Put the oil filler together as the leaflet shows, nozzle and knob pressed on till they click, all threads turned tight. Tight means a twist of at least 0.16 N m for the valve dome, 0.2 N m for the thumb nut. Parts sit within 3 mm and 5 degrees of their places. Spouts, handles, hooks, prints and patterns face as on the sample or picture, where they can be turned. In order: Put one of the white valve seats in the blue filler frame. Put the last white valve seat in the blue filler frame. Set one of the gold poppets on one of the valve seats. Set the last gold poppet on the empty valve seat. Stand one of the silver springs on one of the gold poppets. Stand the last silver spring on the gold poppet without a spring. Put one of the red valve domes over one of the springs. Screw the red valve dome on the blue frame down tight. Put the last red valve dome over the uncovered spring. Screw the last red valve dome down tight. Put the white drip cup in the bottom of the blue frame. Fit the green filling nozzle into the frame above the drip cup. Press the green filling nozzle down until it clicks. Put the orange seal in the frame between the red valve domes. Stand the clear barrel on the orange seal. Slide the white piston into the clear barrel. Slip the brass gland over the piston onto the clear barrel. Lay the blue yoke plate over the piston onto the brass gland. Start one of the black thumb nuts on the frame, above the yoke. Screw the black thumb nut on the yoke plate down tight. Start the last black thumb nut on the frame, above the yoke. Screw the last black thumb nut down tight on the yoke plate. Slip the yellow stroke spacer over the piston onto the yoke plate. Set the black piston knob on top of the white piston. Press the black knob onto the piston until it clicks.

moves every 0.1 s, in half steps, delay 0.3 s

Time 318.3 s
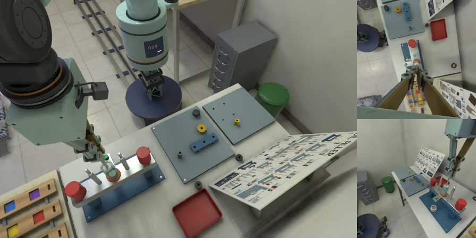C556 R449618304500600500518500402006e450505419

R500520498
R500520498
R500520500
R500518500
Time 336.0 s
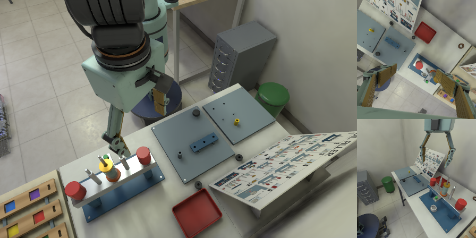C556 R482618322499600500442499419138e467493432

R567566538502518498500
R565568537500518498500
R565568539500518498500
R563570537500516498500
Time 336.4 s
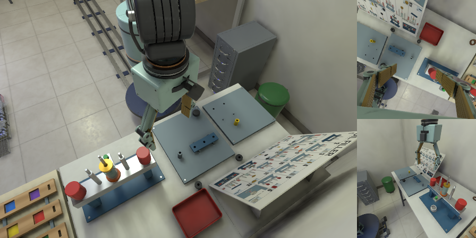C556 R497632331499600500430499429138e475493433

R562574535500516498500
R560576535500516498500
R556576532500514498500
R552574530500510498500
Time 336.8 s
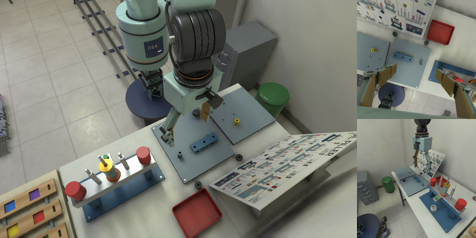C556 R512648339499600500421499439138e484497432

R545572524500508498500
R534562519501508496500
R524556515501506496500
R515546508
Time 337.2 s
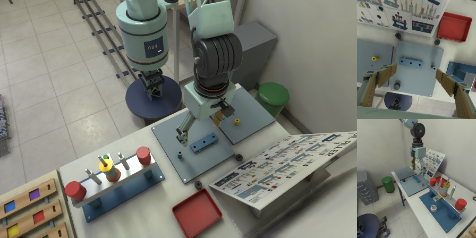C556 R523665345499600500416499446138e493503429

R508536503498502498500
R500526502
R500516502
R500506500500500500500
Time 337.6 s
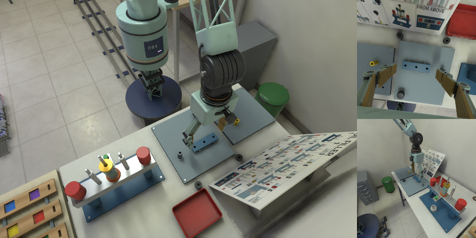C556 R527676347500600500414500449138e497508425

hold
hold
hold
hold
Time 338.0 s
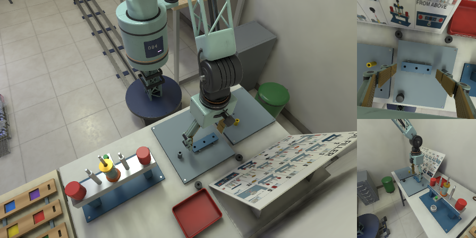C556 R527678347500600500414500450138e497509424

R500508500
R500516498
R500526498
R500528500
R500524500
R500514500
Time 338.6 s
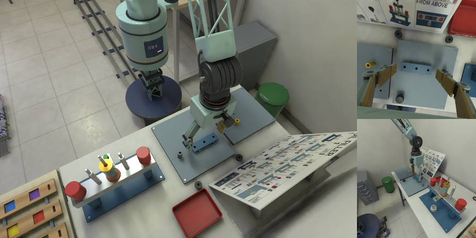C556 R527680347500600500414500449138e497511423

R500506500
hold
hold
hold
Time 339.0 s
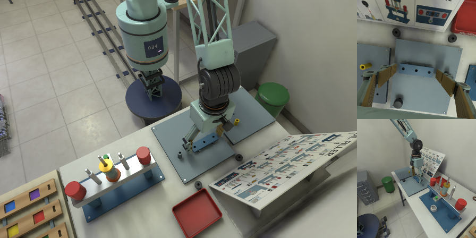C556 R527684347500600500414500449138e498513421

R500500500500500500475
hold
hold
hold
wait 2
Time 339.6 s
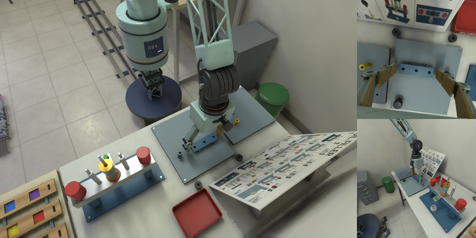C556 R527685347500600500414500449131e498513421

R500498500
R500492500500500500492
R500480500
R498466498
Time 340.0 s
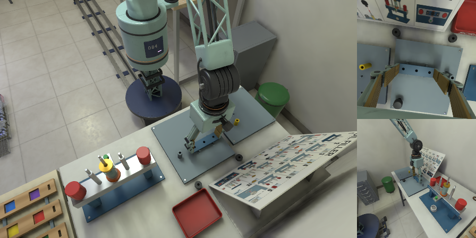C556 R527685347500600500414500449119e498513421

R489452492
R476440487
R464432481
R453424475
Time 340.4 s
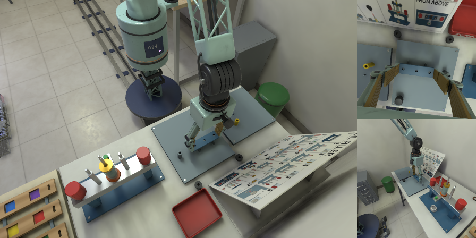C556 R526678347500600499414500449119e496509424

R446422470
R442422466
R438426465
R436428465
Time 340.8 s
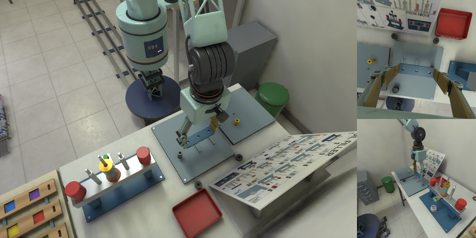C556 R516661341501600500414500449119e488501428

R436428465
R435430463
R435430463
R433432462
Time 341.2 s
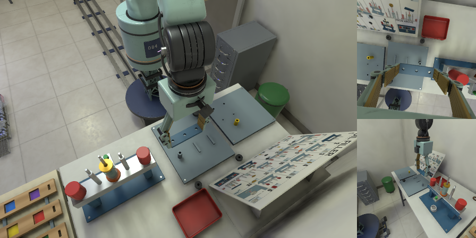C556 R504647335501600500414501449119e480498430

R433434462
R431436460
R431438460
R429440460
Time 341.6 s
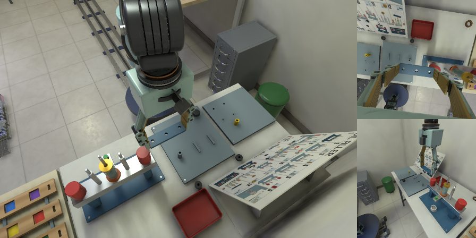C556 R487629325501600500414501449119e469495431

R427442458
R427446458
R429454460
R435462463
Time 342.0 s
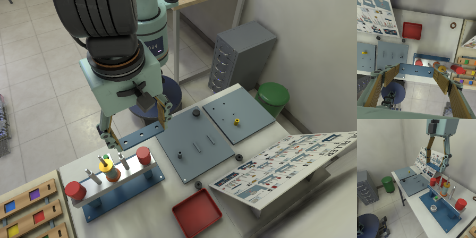C556 R472615316501600500414501449119e461496428

R442476466
R448490469
R457508474
R470524482
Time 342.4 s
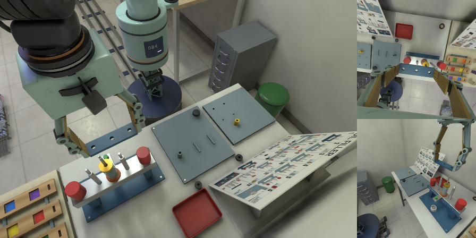C556 R457607308501600500414501449119e454500424

R483536490
R493536495
R500528500
R502520502
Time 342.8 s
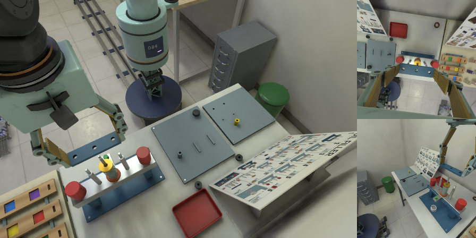C556 R450611304500600501414501449119e451504420

R500510500
hold
hold
hold
